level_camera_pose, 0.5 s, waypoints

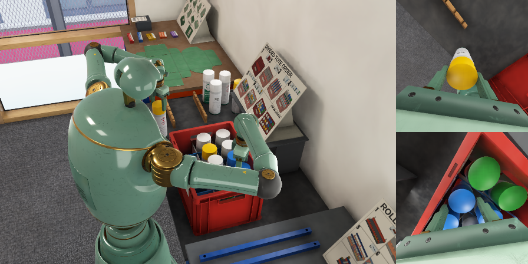R 184 1039 1043, 1 100 0, -42 0 -91, 68. L -185 1044 1452, 0 100 0, 77 0 -63, 63. Base. Camera 1264, 0 64 77, 100 -1 0
R546760511501600500458500409068 L454761613500600500577500437063 B500500500

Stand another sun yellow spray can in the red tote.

R555747496501600499458500409068 L457731607498600499577501437053
